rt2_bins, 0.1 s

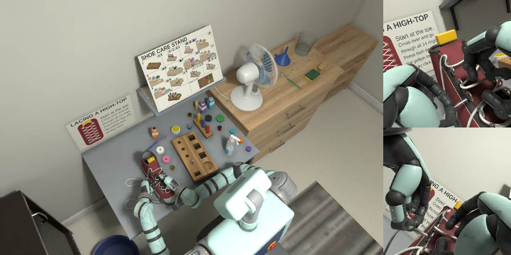R 523 92 119, 75 25 -62, 63 4 78, 6, tips 15 26 90, 15 53 91, 5 36 62. L 535 128 102, 20 -56 -80, -94 12 -32, 0, tips 15 -31 91, 16 -44 92, 6 -37 55. Base. Camera -18 365 1505, 42 -36 -83, -62 -78 3

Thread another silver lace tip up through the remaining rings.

0 126 129 127 132 141 126 233 128 128 128 128 128 128 128 128 128 128 128 128 128 128 128 254 128 128 128 128 128 128 128 128 128 128 128 128
